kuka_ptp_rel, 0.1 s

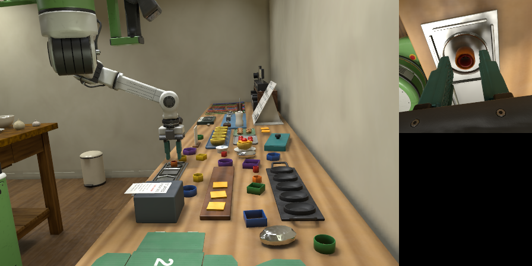R joints -116 86 115 101 -81 -66 103, 494 386 48, 0 0 -100, 100 0 0, 35. Torso joints 499. Base. Camera 779 -837 386, -14 97 -20, 99 13 -6

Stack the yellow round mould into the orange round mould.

PTP_REL {A1 0.95, A2 0.44, A3 -0.70, A4 -3.74, A5 -2.12, A6 -0.26, A7 3.33}
GRIP(49.1)
